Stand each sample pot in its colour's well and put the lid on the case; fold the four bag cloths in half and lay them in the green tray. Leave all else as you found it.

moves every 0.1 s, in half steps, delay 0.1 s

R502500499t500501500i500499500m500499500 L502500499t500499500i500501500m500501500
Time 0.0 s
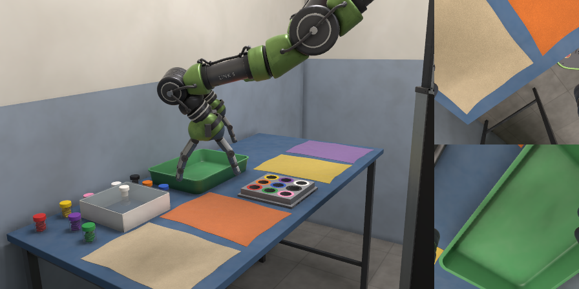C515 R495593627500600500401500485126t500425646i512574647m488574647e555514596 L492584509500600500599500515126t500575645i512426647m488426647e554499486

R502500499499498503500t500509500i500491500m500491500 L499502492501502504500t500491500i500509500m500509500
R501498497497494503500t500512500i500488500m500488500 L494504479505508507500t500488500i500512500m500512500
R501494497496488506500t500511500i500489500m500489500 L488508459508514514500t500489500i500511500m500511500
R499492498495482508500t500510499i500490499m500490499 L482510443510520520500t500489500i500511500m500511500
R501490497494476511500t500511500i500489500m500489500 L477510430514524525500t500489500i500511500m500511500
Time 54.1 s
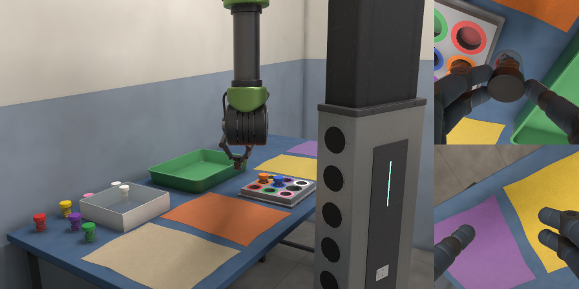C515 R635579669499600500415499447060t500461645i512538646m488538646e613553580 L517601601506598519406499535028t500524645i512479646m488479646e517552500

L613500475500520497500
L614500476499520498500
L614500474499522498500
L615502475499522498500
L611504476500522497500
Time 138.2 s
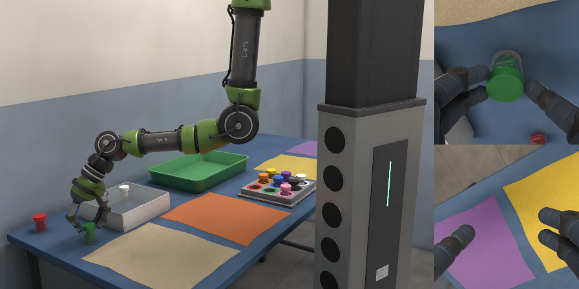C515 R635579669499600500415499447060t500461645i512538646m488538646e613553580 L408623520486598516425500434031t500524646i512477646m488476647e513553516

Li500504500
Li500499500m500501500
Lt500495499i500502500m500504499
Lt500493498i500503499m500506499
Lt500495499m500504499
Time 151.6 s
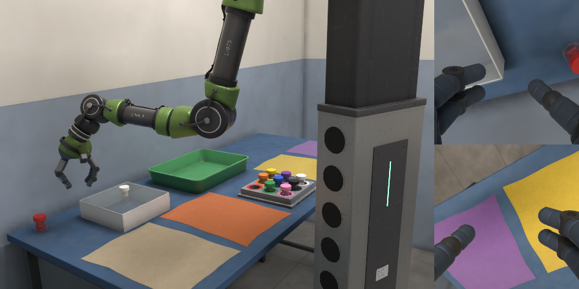C515 R635579669499600500415499447060t500461645i512538646m488538646e613553580 L389602547490598518413501450040t500529646i512472647m488472647e493550522

L398506458498488501500
L412524465500490503500
L426540471
L447552481501496502500
L460554485
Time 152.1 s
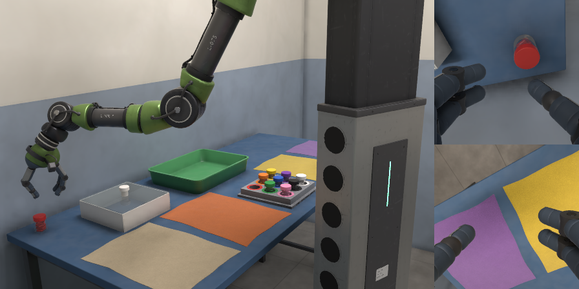C515 R635579669499600500415499447060t500461645i512538646m488538646e613553580 L371607540489598518417500445040t500529646i512472647m488472647e478544524

L474548490
L482538494
L489522496
hold
hold
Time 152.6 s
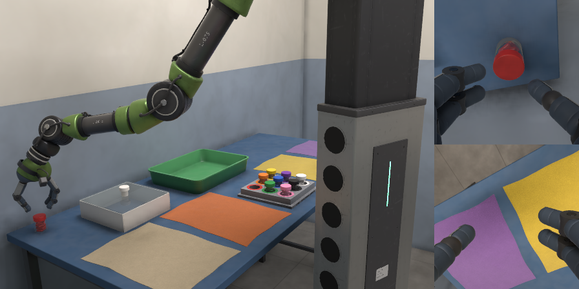C515 R635579669499600500415499447060t500461645i512538646m488538646e613553580 L366615539489598518417500444040t500529646i512472647m488472647e469539524

hold
hold
hold
L503500500
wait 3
Lt500503500i500496500m500496500
L502506499
L502510499t500503500
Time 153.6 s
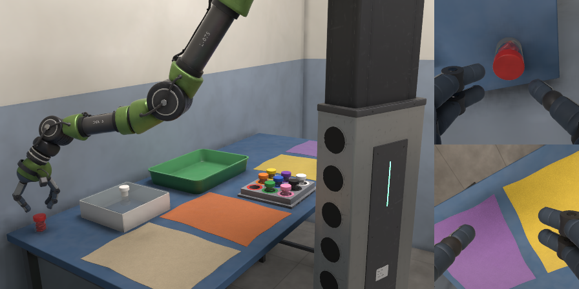C515 R635579669499600500415499447060t500461645i512538646m488538646e613553580 L366615539488598518417500444043t500530646i512471647m488471647e469539524

L502514499
L502514499
L503516498
L500514497
L500514497
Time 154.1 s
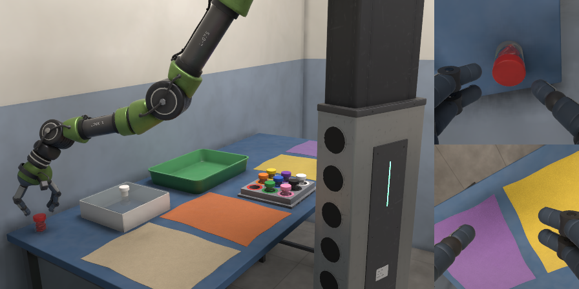C515 R635579669499600500415499447060t500461645i512538646m488538646e613553580 L366618539488598518417500444047t500532646i512468647m488469647e468538524

L500514497
L502516499
L502516499497500500500
L502514499
L500514500
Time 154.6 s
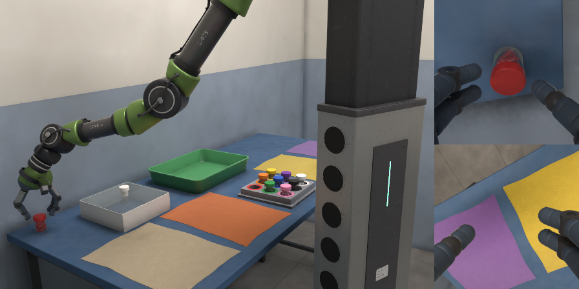C515 R635579669499600500415499447060t500461645i512538646m488538646e613553580 L366621539488598517417500444047t500532646i512468647m488469647e467538524

L502514499
L502512499
hold
hold
hold
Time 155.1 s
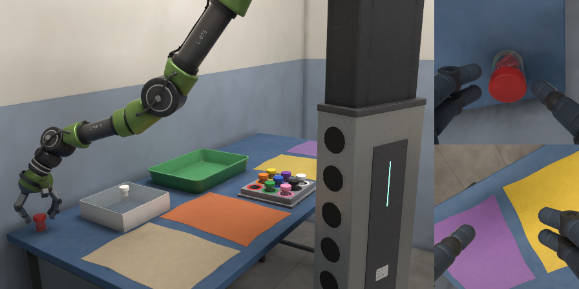C515 R635579669499600500415499447060t500461645i512538646m488538646e613553580 L366623539489598517417500444047t500532646i512468647m488469647e466537525

Lt500495500i500505500m500505500
hold
Lt500495500i500505500m500505500
Lt500495500i500505500m500505500
Lt500495500i500505500m500505500
Lt500495500i500505500m500505500
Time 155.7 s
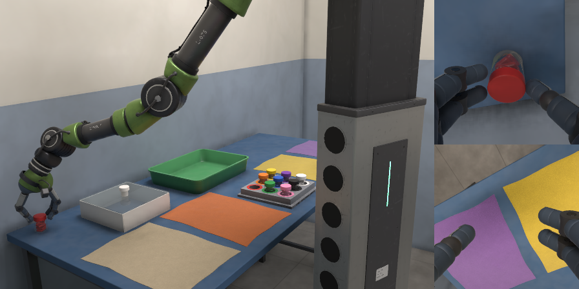C515 R635579669499600500415499447060t500461645i512538646m488538646e613553580 L366623539489598517417500444032t500525646i512476647m488476647e466537525

Lt500497500i500505500m500505500
Lt500500499i500505500m500500499
Lt500495498i500502499m500503499
Lt500490497i500504498m500505498
Lt500489497i500505498m500507498
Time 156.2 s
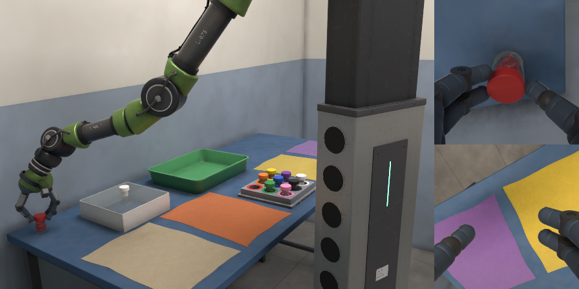C515 R635579669499600500415499447060t500461645i512538646m488538646e613553580 L366623539489598517417500444029t500524645i512478647m488477646e466537525

Lt500492498m500506499
Lm500507498
hold
Lt500492498i500506498
hold
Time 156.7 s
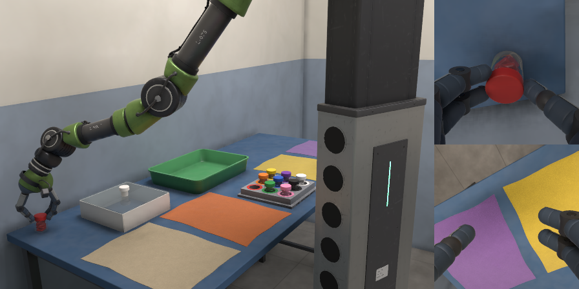C515 R635579669499600500415499447060t500461645i512538646m488538646e613553580 L366623539489598517417500444028t500523645i512478646m488477646e466537525

Li500507498
Lm500508498
Lt500491497
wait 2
L502484499i500507498
L502462499
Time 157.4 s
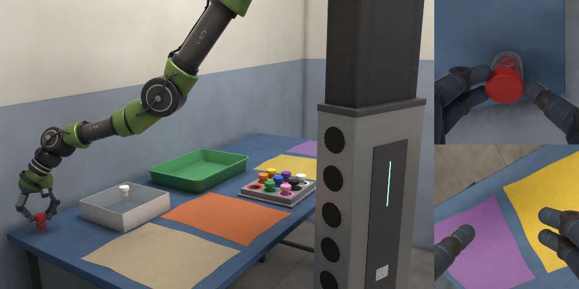C515 R635579669499600500415499447060t500461645i512538646m488538646e613553580 L366623539489598517417500444028t500523645i512478646m488477646e466537525

L502434499t500490497i500508498m500509498
L502414499
L503402500
L510400503502502499500
L531420511502506499500
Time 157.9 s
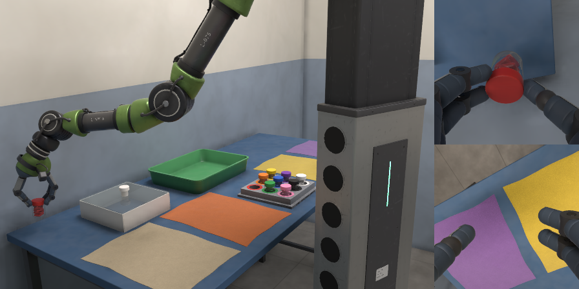C515 R635579669499600500415499447060t500461645i512538646m488538646e613553580 L366607539488598517417499444028t500522645i512478646m488477646e472541524

L557444521502510499500
L583472531500512500500
L598486540500514500500
L606496541500514500500
L607498543502514499500
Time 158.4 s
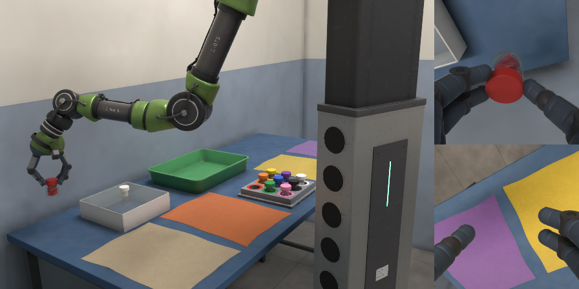C515 R635579669500600500415499447060t500461645i512538646m488538646e613553580 L381597545489598518413499451028t500522645i512478646m488477647e488548523

L609500541502514499500
L607498543502514499500
L607498543502516499500
L607498543502516499500
L607500543502516499500
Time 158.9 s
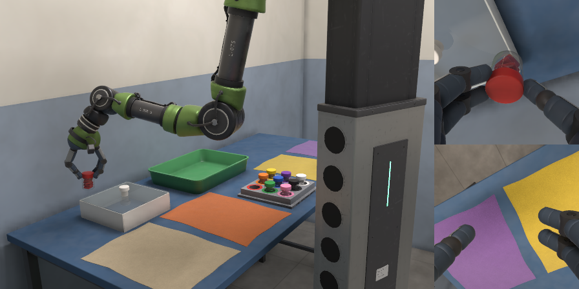C515 R635579669500600500415499447060t500461645i512538646m488538646e613553580 L402596553491598519409500459028t500522645i512478646m488477647e504552521

L608500540500514500500
L608500540500514500500
L608498540502514499500
L607498543502516499500
L607500543500516497500
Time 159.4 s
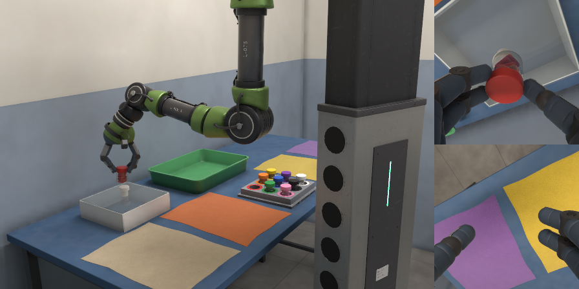C515 R635579669499600500415499447060t500461645i512538646m488538646e613553580 L426596563493598520405499470028t500522645i512478646m488477647e521554514

L607500543500516497500
L606500541502514499500
L606498541502516499500
L608498540502518499500
L607500538502524499500
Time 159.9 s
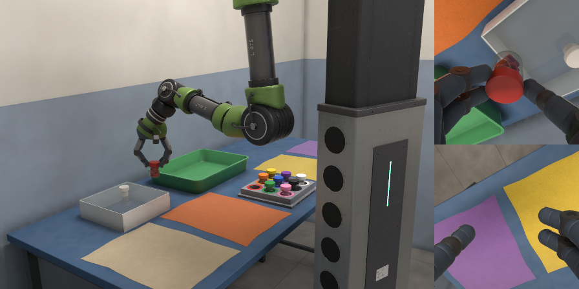C515 R635579669499600500415499447060t500461645i512538646m488538646e613553580 L452595573496598521402500482028t500522645i512478646m488477647e531552502

L610502536502530499500
L608502534502534499500
L610502533500536497500
L610502533500538497500
L610502533500538497500
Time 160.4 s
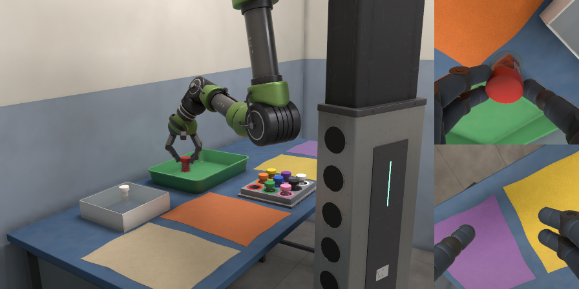C515 R635579669499600500415499447060t500461645i512538646m488538646e613553580 L474595580500598521400499503028t500522645i512478646m488477647e531550492

L611502534502538499500
L611502534502538499500
L610504533502538499500
L610502533500538497500
L611502534500538497500
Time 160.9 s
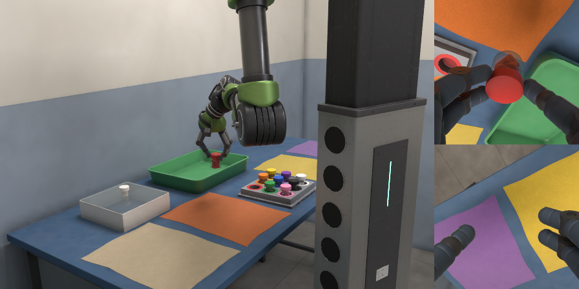C515 R635579669499600500415499447060t500461645i512538646m488538646e613553580 L501595588506598520406499533028t500522645i512478646m488477647e521549486

L610504536500538497500
L603512533500536497500
L592524529500530497500
L567546521500522497500
L544566514
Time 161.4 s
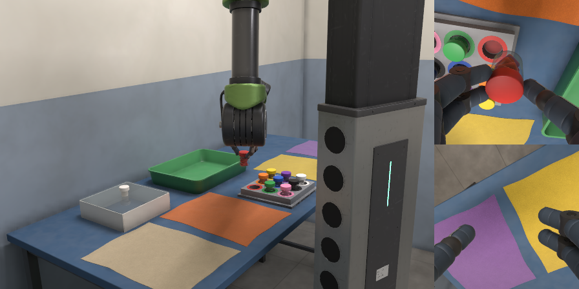C515 R635579669499600500415499447060t500461645i512538646m488538646e613553580 L521596595511598518416500555028t500522645i512478646m488477647e515550491

L523572507500506500500
L514570504
L508558501
L506544501
L503526500
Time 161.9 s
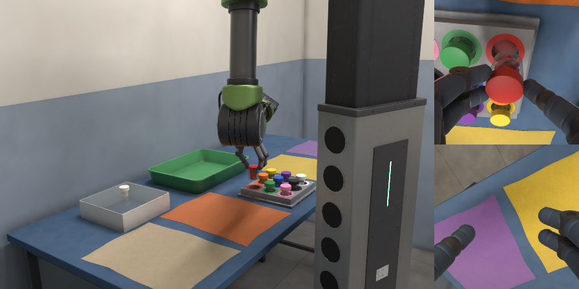C515 R635579669499600500415499447060t500461645i512538646m488538646e613553580 L528611597513598517420500560028t500522645i512478646m488477647e513551494

hold
hold
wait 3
L500504497
L500506497500498500500
L499510496
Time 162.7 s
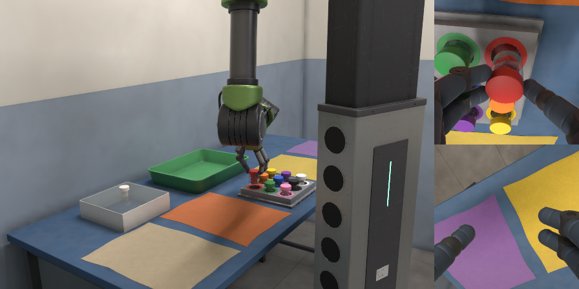C515 R635579669499600500415499447060t500461645i512538646m488538646e613553580 L528614597513598517420500560028t500522645i512478646m488477647e513551494

L500512497
L500514497
L502514499
L502514499
L500514500
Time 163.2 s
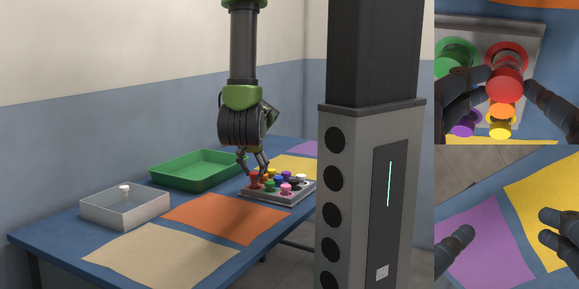C515 R635579669499600500415499447060t500461645i512538646m488538646e613553580 L528616597512598517419500559028t500522645i512478646m488477647e513551494

L499514498
L499514498
L499514498t500491498i500509497m500510497
L500514500
L500514500
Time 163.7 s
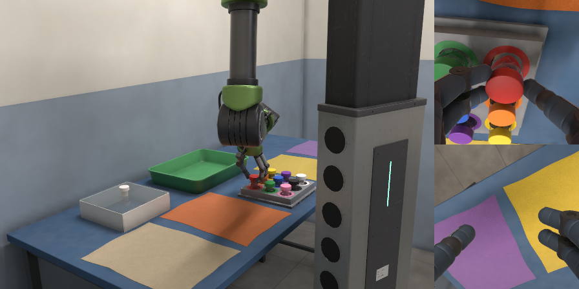C515 R635579669499600500415499447060t500461645i512538646m488538646e613553580 L528619596512598517419500559028t500523645i512478646m488477646e513551494

L502514499
L502512499
L500510500
L500508500
L499506498
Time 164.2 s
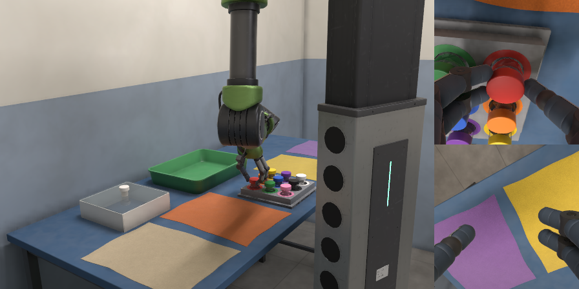C515 R635579669499600500415499447060t500461645i512538646m488538646e613553580 L528621597513598517419500559028t500523645i512479646m488478646e514551495

L500506497
hold
hold
L499502498i500507498m500508498
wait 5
Lt500495498i500503499m500504499
Lt500501500i500501500m500501500
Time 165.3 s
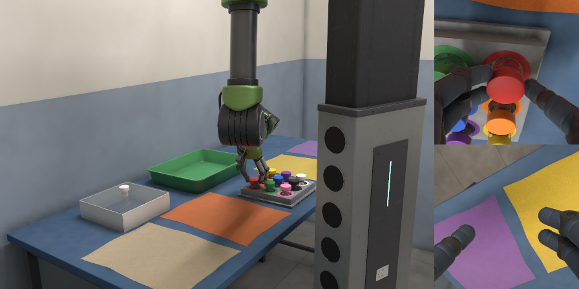C515 R635579669499600500415499447060t500461645i512538646m488538646e613553580 L528621597513598517419500559028t500523646i512479646m488478646e514551495

Lt500502500i500499500m500499500
Lt500502500i500497500m500497500
Lt500503500i500496500m500496500
Lt500503500i500496500m500496500
hold
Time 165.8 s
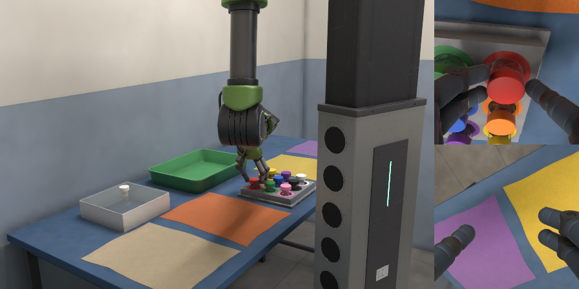C515 R635579669499600500415499447060t500461645i512538646m488538646e613553580 L528621597512598517419500559036t500528646i512475646m488474646e514551495

Li500498500
Li500498501
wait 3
L502484499
L502464499
L499440498
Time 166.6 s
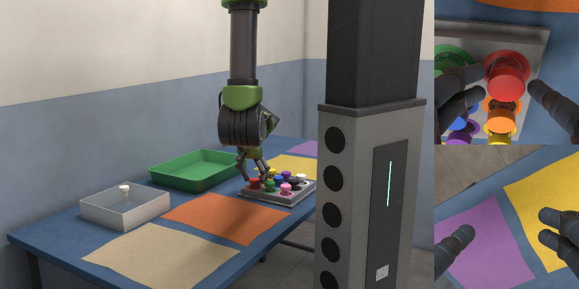C515 R635579669499600500415499447060t500461645i512538646m488538646e613553580 L528619597512598517419500559039t500529646i512472647m488473646e513551494

L493426498500498500500
L475428494498492501500
L454440490496486501500
L425462485496478501500
L407480482494472502500
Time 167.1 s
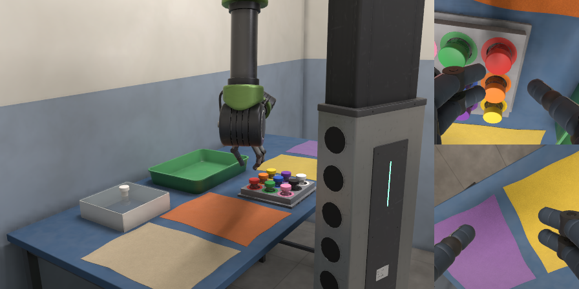C515 R635579669499600500415499447060t500461645i512538646m488538646e613553580 L521604595511598516415501553039t500529646i512472647m488473646e515551492

L395490481492470503500
L393494480494468505500
L390494480494468505500
L390494480494466505500
L388494481492468503500
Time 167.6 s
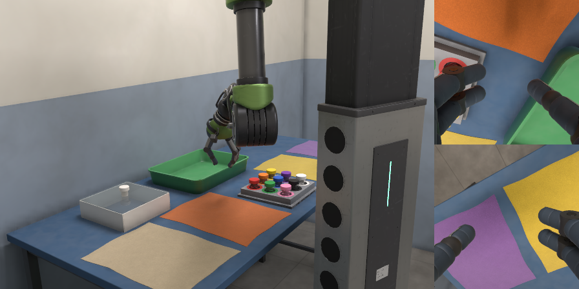C515 R635579669499600500415499447060t500461645i512538646m488538646e613553580 L497602591506599513405501531039t500529646i512472647m488473646e522551493

L390496480492468503500
L390496480492468503500
L390496477494468505500
L391496472492472503500
L392498466492476503500
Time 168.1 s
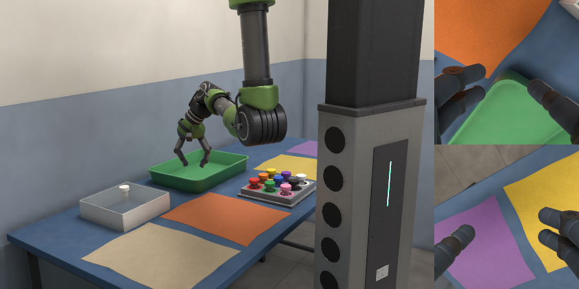C515 R635579669499600500415499447060t500461645i512538646m488538646e613553580 L473601586502600509400501508039t500529646i512472647m488473646e525552501

L393498462492478503500
L395498461492480503500
L394498459494480502500
L395498458493480501500
L395500458493480501500
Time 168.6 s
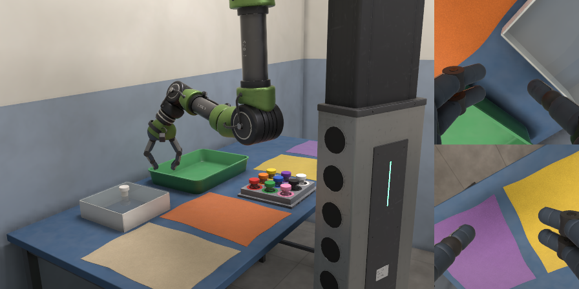C515 R635579669499600500415499447060t500461645i512538646m488538646e613553580 L452600579501600505400501494039t500529646i512472647m488473646e524553509

L397500459493480501500
L403504462494484502500
L413508464494486502500
L430518469
L442524475498494501500
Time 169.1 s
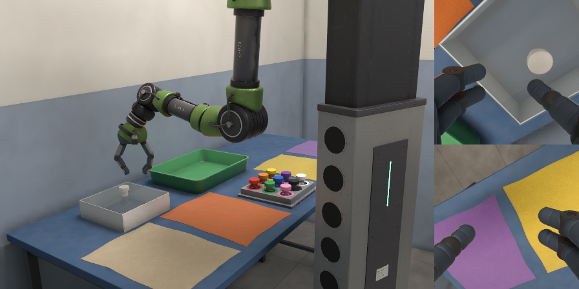C515 R635579669499600500415499447060t500461645i512538646m488538646e613553580 L431601570501600501402501481039t500529646i512472647m488473646e515553518

L457526481
L470522485
L484514492
hold
hold
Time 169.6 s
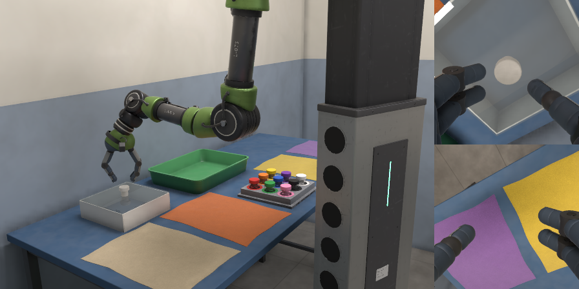C515 R635579669499600500415499447060t500461645i512538646m488538646e613553580 L423605567500600500402500479039t500529646i512472647m488473646e511553521

L500502497
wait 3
L502504499t500502500i500498500m500497500
L502508499
L502512499
L500514500
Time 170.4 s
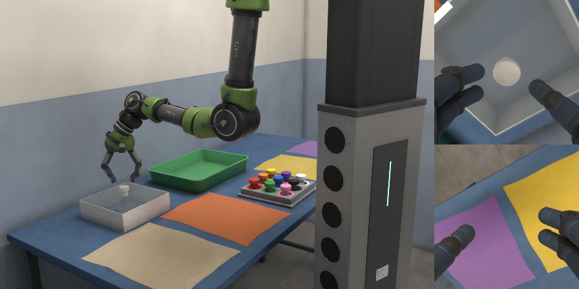C515 R635579669499600500415499447060t500461645i512538646m488538646e613553580 L423606567500600500402500479043t500531646i512471647m488470646e511553521

L500516500
L500516500
L502516499
L500516497
L500516497
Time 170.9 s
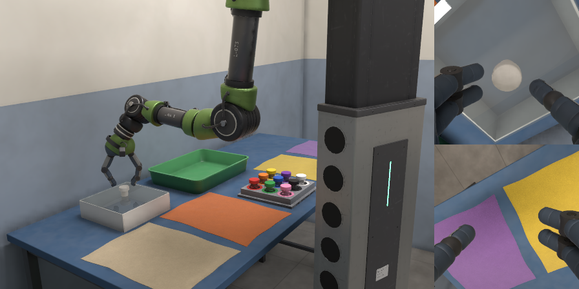C515 R635579669499600500415499447060t500461645i512538646m488538646e613553580 L423609567500600500402500479043t500531646i512470647m488470646e511553521

L499514498
L500514500
L500516500
L502516499
L502512499
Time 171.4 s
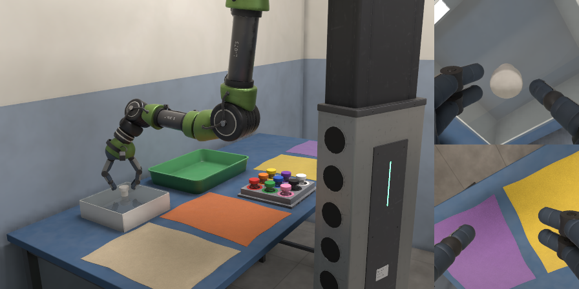C515 R635579669499600500415499447060t500461645i512538646m488538646e613553580 L423612567500600500402500479043t500531646i512470647m488470646e511553521

L502508499
hold
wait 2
Lt500495500i500505500m500504500
hold
Lt500495500i500505500m500504500
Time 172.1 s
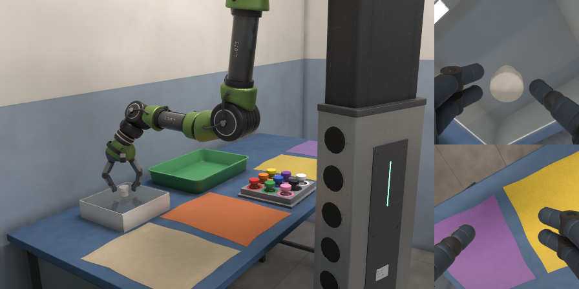C515 R635579669499600500415499447060t500461645i512538646m488538646e613553580 L423613567500600500402500479039t500528646i512472647m488471646e511553521

Lt500495500i500505500m500504500
Lt500495500i500505500m500504500
Lt500495500i500505500m500504500
Lt500499500i500505500m500504501
Li500505500m500504501
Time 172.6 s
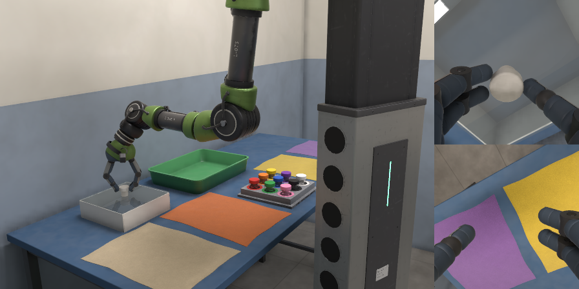C515 R635579669499600500415499447060t500461645i512538646m488538646e613553580 L423613567500600500402500479027t500523646i512480647m488477646e511553521

Li500501499m500505500
Lt500500499i500500499m500506499
Lm500506499
Lt500495498i500503499m500503499
Lt500487496i500509497m500508497
Lt500486496i500510497m500509497
Lt500485495i500510497m500511496
Lt500485495i500511497
Lm500512496
Lt500484494i500512496
hold
Lm500513495
Lt500483494
Li500513496
Li500513495m500514495
hold
Lt500482493i500514495
hold
Lt500481493m500515494
Li500515495
L500490500t500480492i500515494m500516494
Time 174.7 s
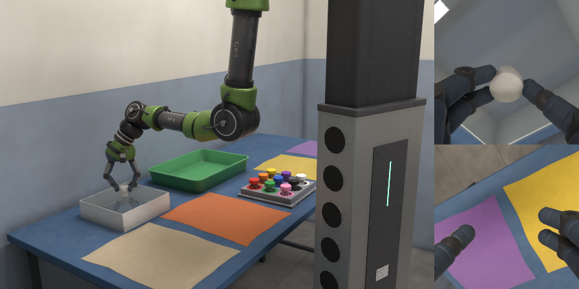C515 R635579669499600500415499447060t500461645i512538646m488538646e613553580 L423613567500600500402500479022t500521645i512482646m488483646e511553521

L500474500
L500450500i500516494
L502430499
L503416498
L504414499498502501500
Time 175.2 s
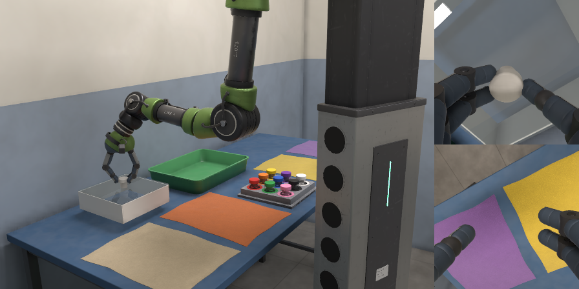C515 R635579669499600500415499447060t500461645i512538646m488538646e613553580 L423604567500600500402500479022t500521645i512482646m488483646e511553521

L519428505498508501500
L541454513499516498500
L563476519499524498500
L574490523500530500500
L580496524500532500500
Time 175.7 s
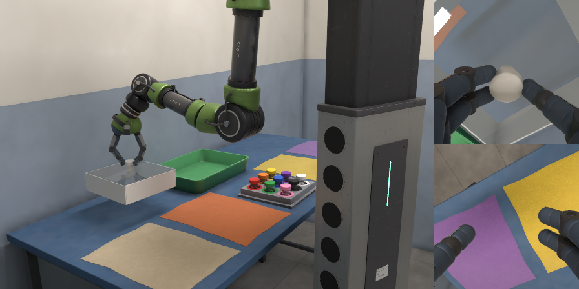C515 R635579669500600500415499447060t500461645i512538646m488538646e613553580 L431592569500600499401500490022t500521645i512482646m488483646e514553519

L583498524502534499500
L584500526502534499500
L584500526502532499500
L584500526500532500500
L584498526500532500500
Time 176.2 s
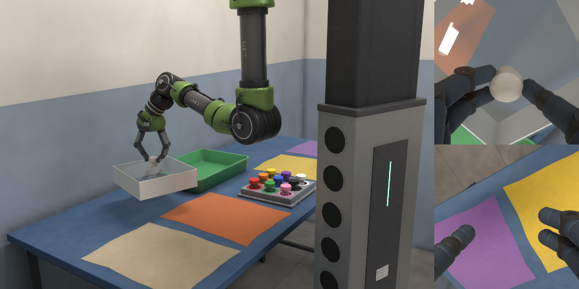C515 R635579669499600500415499447060t500461645i512538646m488538646e613553580 L449592575499600500401499515022t500521645i512482646m488483646e523553511

L582498527502534499500
L582500527502534499500
L583500524500534497500
L583500524500532500500
L583500524502532499500
